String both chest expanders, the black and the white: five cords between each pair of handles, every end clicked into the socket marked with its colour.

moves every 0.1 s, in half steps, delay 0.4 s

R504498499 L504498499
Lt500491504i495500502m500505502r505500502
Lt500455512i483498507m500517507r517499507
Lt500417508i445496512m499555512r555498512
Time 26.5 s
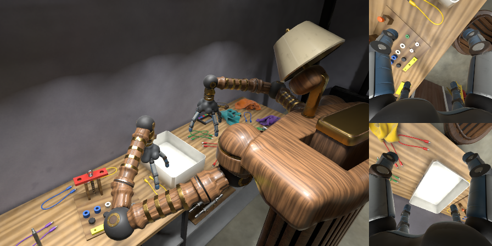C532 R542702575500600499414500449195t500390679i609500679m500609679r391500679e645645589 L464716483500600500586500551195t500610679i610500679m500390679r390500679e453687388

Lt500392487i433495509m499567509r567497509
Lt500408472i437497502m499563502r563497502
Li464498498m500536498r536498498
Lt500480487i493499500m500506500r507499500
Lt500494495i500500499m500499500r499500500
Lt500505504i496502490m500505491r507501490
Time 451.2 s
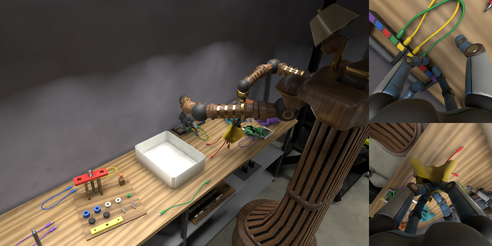C532 R601723616500600500431500572006t500493678i513504679m500519670r486504679e672644691 L522771666517597517569500427104t500589685i519500679m500466632r480500679e532669557

Lt500488496
Lt500488495
hold
hold
hold
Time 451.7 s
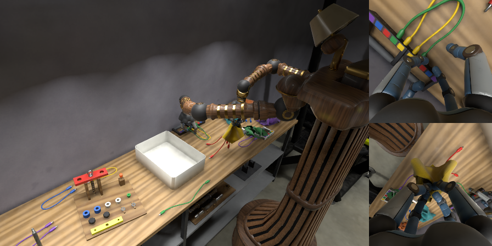C532 R601723616500600500431500572006t500493678i513504679m500519670r486504679e672644691 L522771666517597517569500427077t500563682i519500679m500466632r480500679e532669557

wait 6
L513496490498498500500e500496502
L523496478496494501500e495488495
L537494462492490503500
L551494448488486504500
L562494438486482504500e490480471
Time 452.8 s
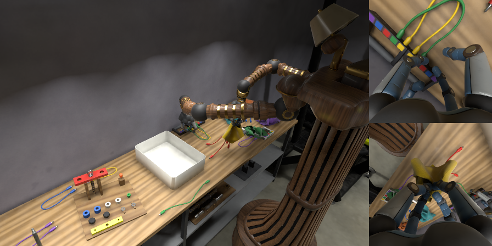C532 R601723616500600500431500572006t500493678i513504679m500519670r486504679e672644691 L523771666517597516569500428069t500555679i519500679m500466632r480500679e532669557

L567494433484482504500e491474477
L567494435484482504500e493478483
L567496435484482502500e494478489
L563496436484482502500
L556496443484484502500
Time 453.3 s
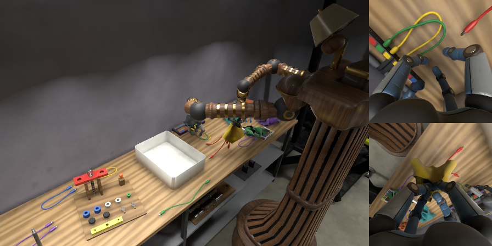C532 R601723616500600500431500572006t500493678i513504679m500519670r486504679e672644691 L535771652512599509578496437069t500555679i519500679m500466632r480500679e529663549

L543496459488488502500
L526496474492494501500
L514498488
hold
hold
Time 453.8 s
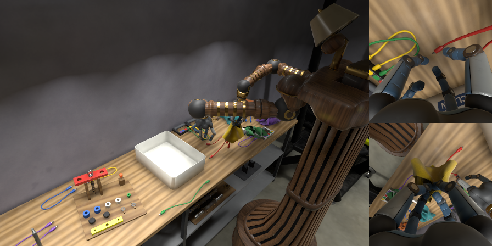C532 R601723616500600500431500572006t500493678i513504679m500519670r486504679e672644691 L551770635508600498587492452069t500555679i519500679m500466632r480500679e527656544

hold
hold
hold
hold
hold
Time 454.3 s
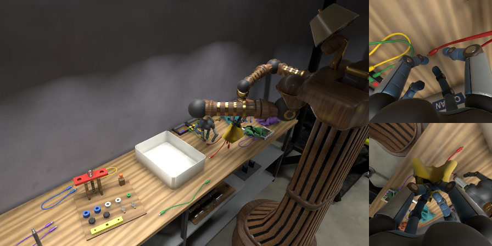C532 R601723616500600500431500572006t500493678i513504679m500519670r486504679e672644691 L554770633508600496588491453069t500555679i519500679m500466632r480500679e527656543

hold
L502500502497498492500
L505504503492496485500
L505508505485494480500e509524533
L503510508482492474500e512530543
L503512510481492470500e516544542
L505512507481492470500
L507510505484494476500
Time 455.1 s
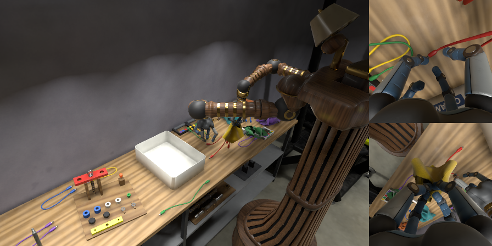C532 R601723616500600500431500572006t500493678i513504679m500519670r486504679e672644691 L554771633516598491588482456069t500555679i519500679m500466632r480500679e527658544

L505506503490496485500
L504502501495498493500
hold
hold
hold
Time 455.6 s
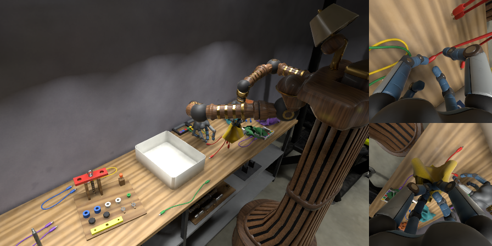C532 R601723616500600500431500572006t500493678i513504679m500519670r486504679e672644691 L556774635541589478582454467069t500555679i519500679m500466632r480500679e531668554

hold
hold
L502500500
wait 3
Lt500529501
Lt500528501
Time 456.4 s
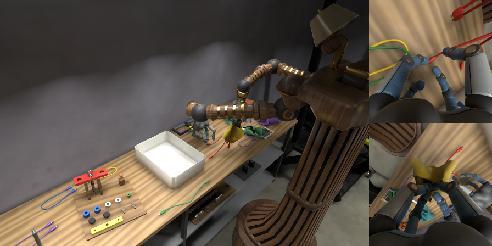C532 R601723616500600500431500572006t500493678i513504679m500519670r486504679e672644691 L556774635543587477581452468069t500555679i519500679m500466632r480500679e532670556

Lt500529499
Lt500529495
Lt500529493
Lt500528491
Lt500521492
Lt500515494
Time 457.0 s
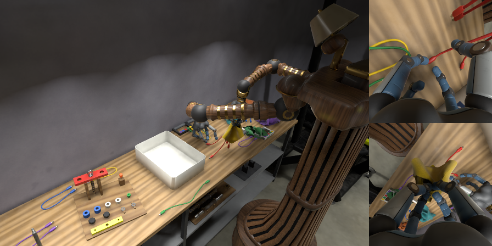C532 R601723616500600500431500572006t500493678i513504679m500519670r486504679e672644691 L556774635543587477581452468097t500583680i519500679m500466632r480500679e532670556

Lt500510496
Lt500508497
Lt500508497
Lt500507497
Lt500507497
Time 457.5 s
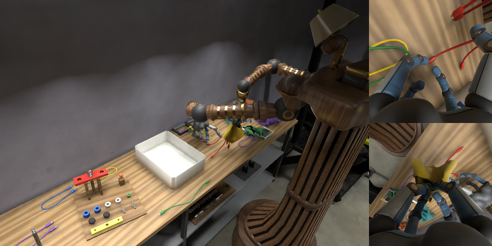C532 R601723616500600500431500572006t500493678i513504679m500519670r486504679e672644691 L556774635543587477581452468137t500623669i519500679m500466632r480500679e532670556

Lt500489509
Lt500500502
Lt500511492
Lt500519486
Lt500514489
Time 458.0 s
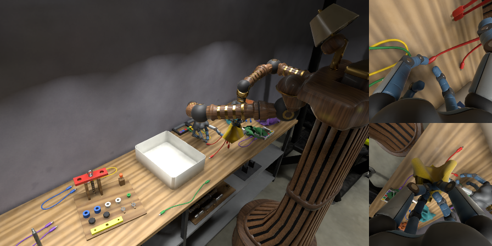C532 R601723616500600500431500572006t500493678i513504679m500519670r486504679e672644691 L556774635543587477581452468149t500635664i519500679m500466632r480500679e532670556

hold
hold
hold
hold
hold
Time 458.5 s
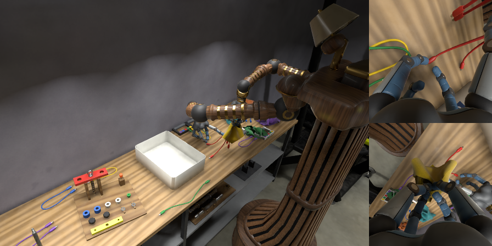C532 R601723616500600500431500572006t500493678i513504679m500519670r486504679e672644691 L556774635543587477581452468161t500647656i519500679m500466632r480500679e532670556

L506502497
L507506495
L509510495498500500500
L511514492
L513514492
L511512492
L509510493
L509508495
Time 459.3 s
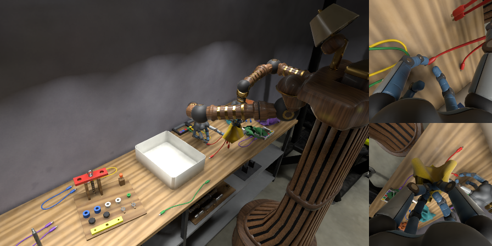C532 R601723616500600500431500572006t500493678i513504679m500519670r486504679e672644691 L557776634543587476581452468163t500649654i519500679m500466632r480500679e532671556

L508504497
hold
hold
hold
hold
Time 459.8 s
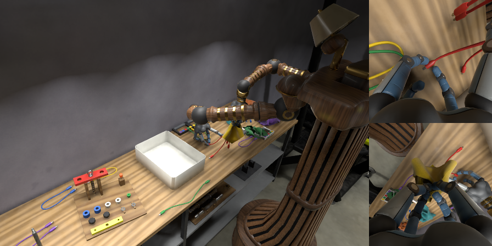C532 R601723616500600500431500572006t500493678i513504679m500519670r486504679e672644691 L559780632543587476581452468163t500649654i519500679m500466632r480500679e533673555

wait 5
L502500498
hold
L504500497
hold
hold
L502498500
hold
Li492500499r508500499
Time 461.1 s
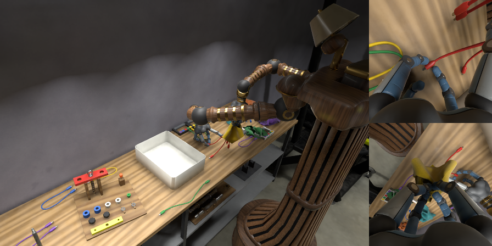C532 R601723616500600500431500572006t500493678i513504679m500519670r486504679e672644691 L559780632543587476581452468163t500649654i519500679m500466632r480500679e533674554

Li490500497r509500499
Li489500497r509500498
Li487500494r512500496
Lr514500494
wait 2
Li488500494
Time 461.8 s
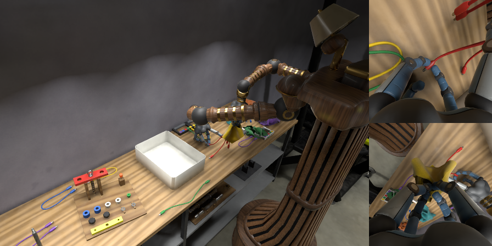C532 R601723616500600500431500572006t500493678i513504679m500519670r486504679e672644691 L559781632543587476581452468163t500649654i513500679m500466632r485500680e533674554

hold
hold
hold
hold
L496490503502502502500e499490510
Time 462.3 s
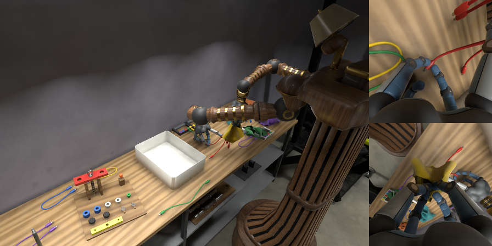C532 R601723616500600500431500572006t500493678i513504679m500519670r486504679e672644691 L559780632542587476581452468163t500649654i513500679m500466632r486501680e533674554

L487480508507504503500
L478468513509506505500
L470462517511506506500
L464464519509504509500
L462466520508502511500
L461466522508502513500
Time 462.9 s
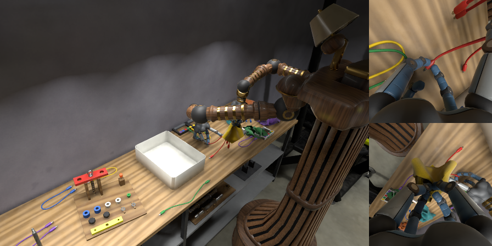C532 R601723616500600500431500572006t500493678i513504679m500519670r486504679e672644691 L557778633541589478581454465163t500649654i508500677m500466632r491500678e532671554

L459466522508500513500e496470515
L459466522506500513500
L459468522506500513500
L457468523506500513500
L457468521506500511500
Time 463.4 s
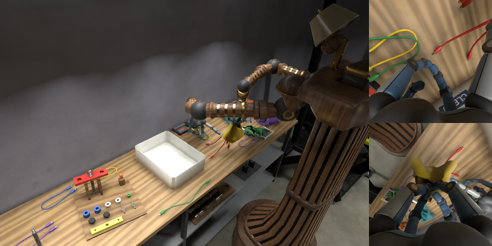C532 R601723616500600500431500572006t500493678i513504679m500519670r486504679e672644691 L545769639531594484584465459163t500649654i507500677m500466632r492500677e530664553

L459466520506500513500
L459468520506500513500e502476512
L459468522506500513500e502476516
L457468523506500513500e502480516
L459468520506500513500e502482514
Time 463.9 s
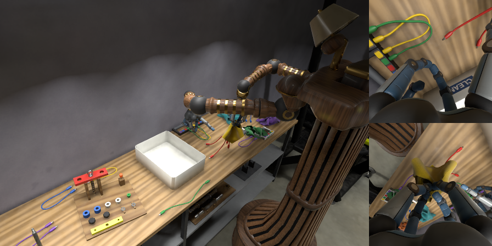C532 R601723616500600500431500572006t500493678i513504679m500519670r486504679e672644691 L532760646520597489588477457163t500649654i507500677m500466632r492500677e529657555

L461468520506500513500
L468474517506500511500
L479482511505500507500
L493488505
hold
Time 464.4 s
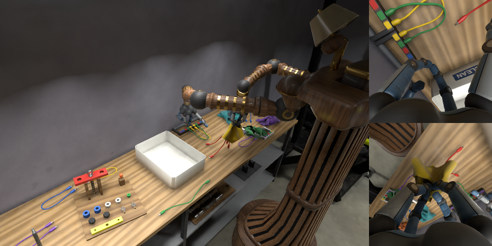C532 R601723616500600500431500572006t500493678i513504679m500519670r486504679e672644691 L519752652509600495589490456163t500649654i507500677m500466632r492500677e529650557

L502498500
L502498500
hold
hold
hold
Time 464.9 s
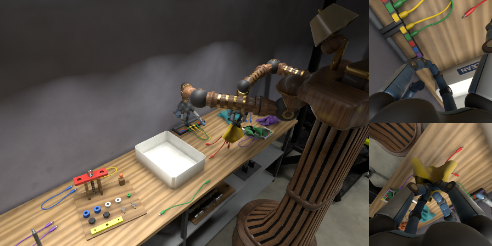C532 R601723616500600500431500572006t500493678i513504679m500519670r486504679e672644691 L515749654504600498590495456163t500649654i507500677m500466632r492500677e529647557

hold
Li508500501r492500501
hold
Li508500501r492500501
Li508500502r493500501
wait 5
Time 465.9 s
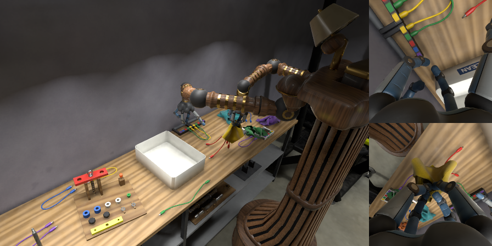C532 R601723616500600500431500572006t500493678i513504679m500519670r486504679e672644691 L515749655504600498590495456163t500649654i516500678m500466632r484500678e529647557

R502510498
R502524498
R504534499e502518502
R504540501e500522498
R504542499e500526498
R504542497e500526498
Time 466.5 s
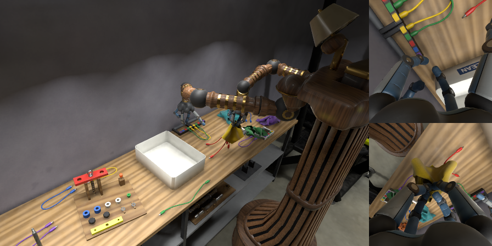C532 R600725616500600500431500572006t500493678i513504679m500519670r486504679e672645691 L515749655504600498590495456163t500649654i519500679m500466632r481500679e529647557

R504542499e502526500
R504542499e502528498
R502536500e500520498
R502526500
R504514499
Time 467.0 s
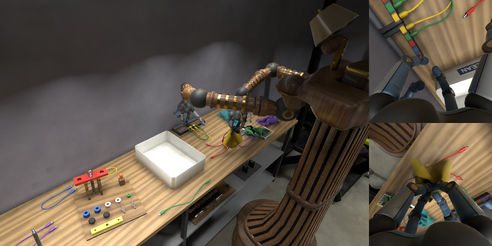C532 R601737616500600500431500572006t500493678i513504679m500519670r486504679e671651690 L515749655504600498590495456163t500649654i519500679m500466632r481500679e529647557

hold
hold
hold
hold
hold
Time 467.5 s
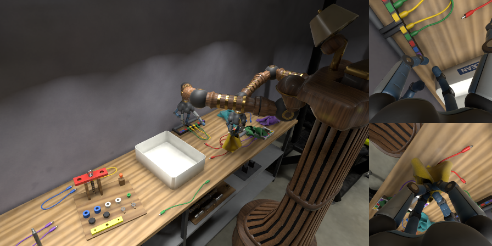C532 R601744616500600501431500572006t500493678i513504679m500519670r486504679e671655690 L515749655504600498590495456163t500649654i519500679m500466632r481500679e529648557

hold
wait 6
L514504496500504502500
L525514490500508502500
L544530483500512502500e500512498
L560542479502516502500e499514490
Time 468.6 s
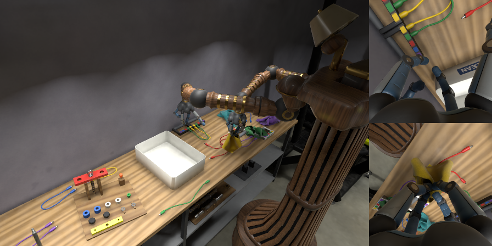C532 R601744616500600500431500572006t500493678i513504679m500519670r486504679e671655690 L515749655504600498590495456163t500649654i519500679m500466632r481500679e529648557

L569550476503518504500e499520490
L575552473503520504500e499524492
L575550471502520502500
R502498500 L570544467502516502500
L563532462500512502500
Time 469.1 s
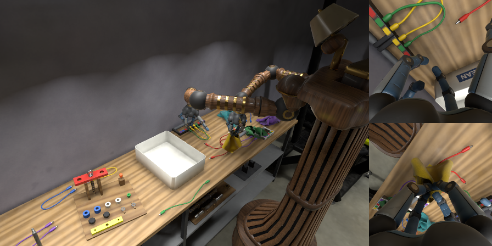C532 R601744616500600500431500572006t500493678i513504679m500519670r486504679e671655690 L525757651502600498585497447163t500649654i519500679m500466632r481500679e528649555

L558524457500508500500e498508484
L552516456
L546510457
L535506464
L524504474
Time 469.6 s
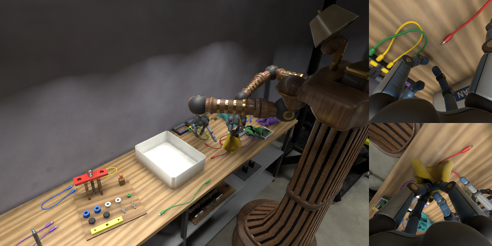C532 R601744616500600500431500572006t500493678i513504679m500519670r486504679e671655690 L543770642499600500575501434163t500649654i519500679m500466632r481500679e527654550

L514502488
hold
hold
hold
hold
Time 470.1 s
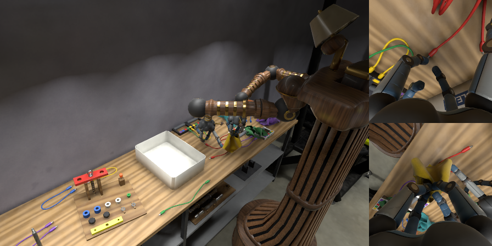C532 R601744616500600500431500572006t500493678i513504679m500519670r486504679e671655690 L553772632500600500575500434163t500649654i519500679m500466632r481500679e526655543

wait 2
L510504497
L519512493500498500500
L525520490e503512508
L525526490500496500500
L517528493
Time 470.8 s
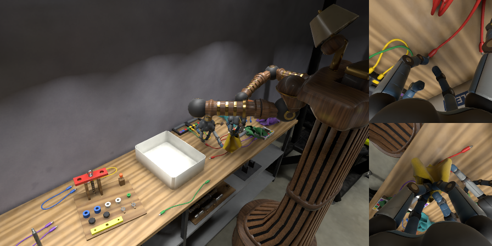C532 R601744616500600501431500572006t500493678i513504679m500519670r486504679e671655690 L553773633500600500575500434163t500649654i519500679m500466632r481500679e526655543

L508528497
L502522500
L502516500
hold
Li502501501r499499501
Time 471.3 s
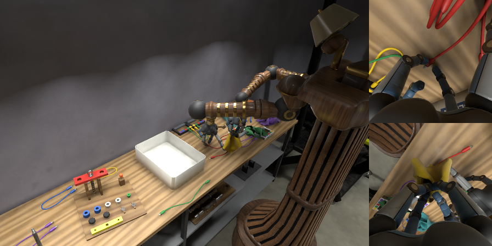C532 R601744616500600501431500572006t500493678i513504679m500519670r486504679e671655690 L558780631500600500577500436163t500649654i519500679m500466632r481500679e527659544

L502506498i503501502r498499502
Li504501502r497499502
Li505502503r496499503
Lr494499503
L502504498i506502504r493498504
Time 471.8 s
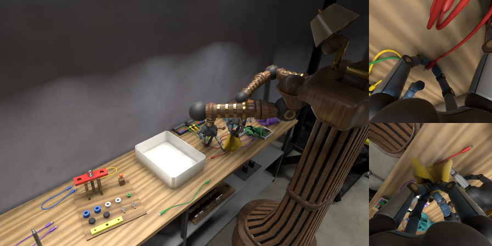C532 R601744616500600501431499572006t500493678i513504679m500519670r486504679e671655690 L558782631500600500577500436163t500649654i519500678m500466632r481500678e528661545

hold
L504504497
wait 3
Li492500499r508500499
hold
hold
Li499500501r501501501
Li500500501r500501501
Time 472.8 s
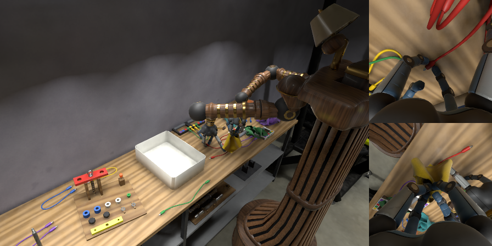C532 R601744616500600501431500572006t500493678i513504679m500519670r486504679e671655690 L558782631500600500577500436163t500649654i519500679m500466632r481500679e528661544

Li501500501r499501501
Li502500501r498500501
Li503500502r497500501
Li504500502r496500502
Li505500502
Li506500503r495500503
Li507500503r494500503
L502506498r493500503
R506498501 L500502500i508500504r492500504
R510498502 L496498503i509500504r491500504
R515496504 L487498510i508499504e502498512
R519494505 L477500520e503498518
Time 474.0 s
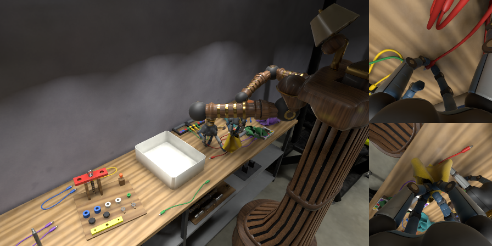C532 R601744616500600501431500572006t500493678i513504679m500519670r486504679e671655690 L558781631500600500577500436163t500649654i515500680m500466632r485500680e528661544

R521496507 L471500524
R519496505 L471502524
R519496505 L471502524i502498501r499499501
R521496505 L471502522i500499501r502499500
R521496505 L471502522i498499500r504499500
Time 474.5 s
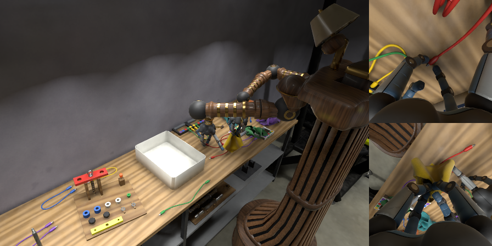C532 R604744617500600501431499572006t500493678i513504679m500519670r486504679e673655691 L554781634500600500576500436163t500649654i520501683m500466632r478501683e528660546

R519496505 L471502524i497499500e505504521
R519496507 L471502524r502500500e505502523
R521494507 L471502524i500499501r500500501
R521494505 L471500524
R521496505 L471500522
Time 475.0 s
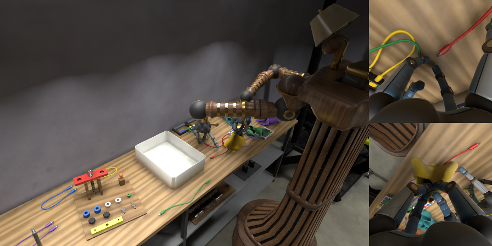C532 R609743618500600500431499572006t500493678i513504679m500519670r486504679e677655694 L546781640501600500577499436163t500649654i518502683m500466632r481501683e529661549

R519496507500500498500 L471502522
R519496505e516496510 L471502524
R521496505e516492510 L471500524
R521496507 L471500524
R519496507 L471500524
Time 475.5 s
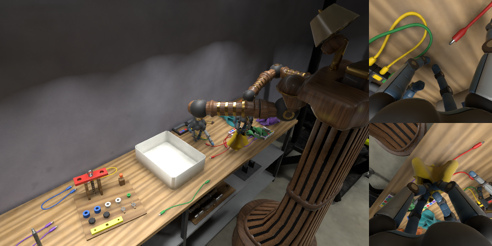C532 R614742620500600500431500572006t500493678i513504679m500519670r486504679e681654696 L537781647501600500576499436163t500649654i516502683m500466632r484502683e530662554

R519496505 L473500522e510506529
R517496504 L477500520
R512496502 L482500517
L491500507i499499500r501499500
L498500502i497500500r503500500
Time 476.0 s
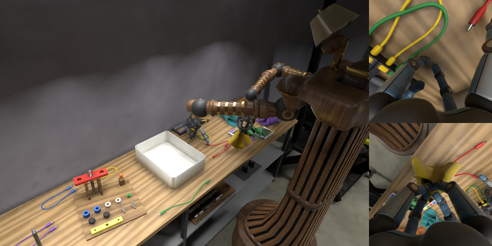C532 R619741622500600500431500572006t500493678i513504679m500519670r486504679e686653699 L528781654501600499577499436163t500649654i516502683m500466632r484502683e532664561

Li496500499r504500499
hold
Li498500500
Lr501500501
hold
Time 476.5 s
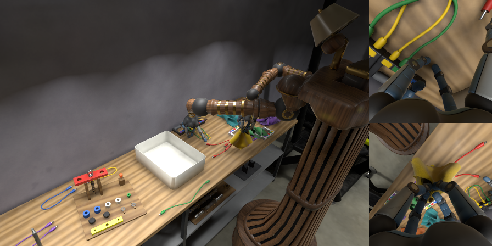C532 R620741622500600500431500572006t500493678i513504679m500519670r486504679e687652699 L525781657500600500577500436163t500649654i515502683m500466632r485502684e533664563

Li499500500r501500501
Li497500499r502500500
Li496500499r503500499
Li496500499r504500498
Lr504500498
